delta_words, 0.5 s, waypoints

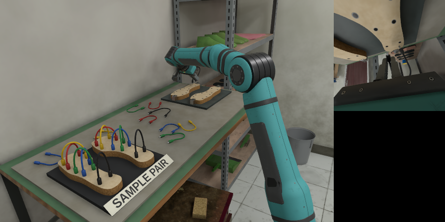R 143 402 1397, 53 69 49, -68 0 74, 10. Camera 490, -2 39 92, 100 6 0

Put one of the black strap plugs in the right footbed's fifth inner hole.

R right 5 down 21 away 5 tipaway 0 close 1
